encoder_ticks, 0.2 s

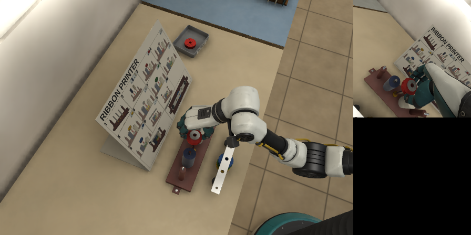R joints 49 15 88 11 -96 4, 624 -336 152, 0 0 -100, 100 -10 0, 41, tips 15 19 124, 21 76 126, 4 74 125, -12 69 121, -28 71 109. Torso joints 300. Base. Camera 705 56 977, -2 -48 -88, -100 -3 5
2607,2216,3044,2177,959,2089,41,15,19,124,21,76,126,4,74,125,-12,69,121,-28,71,109,300,0,0,2048

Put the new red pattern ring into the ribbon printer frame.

2578,2227,3059,2189,975,2094,26,17,46,117,20,59,122,4,65,123,-12,69,121,-28,71,109,300,0,0,2048
